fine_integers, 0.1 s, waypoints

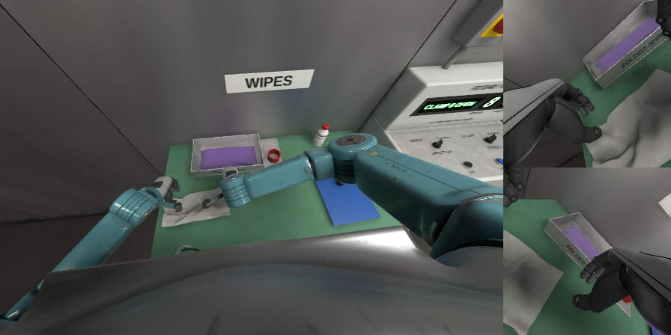R 376 34 84, 1 0 -100, 100 8 1, 32, tips 15 23 124, 24 71 126, 6 71 125. L 365 244 85, 2 0 -100, -100 -8 -2, 32, tips 15 -23 125, 24 -70 125, 6 -70 125. Base. Head -7 58. Camera 94 -8 667, 52 -6 -85, -12 -99 0
37613,3352,8407,21287,22993,186,3218,1519,2344,12436,2362,7060,12562,622,7065,12508,36501,24440,8488,-22973,21285,-228,3199,1499,-2348,12457,2389,-7049,12548,646,-7046,12512,0,0,0,-1216,10179

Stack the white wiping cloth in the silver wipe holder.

30997,7430,5027,21297,23002,158,3285,1512,2373,12434,2343,7115,12545,617,6975,12545,29340,28403,5047,-22985,21295,-166,3305,1556,-2338,12484,2393,-7052,12546,640,-6960,12526,3,49,0,-1186,10175
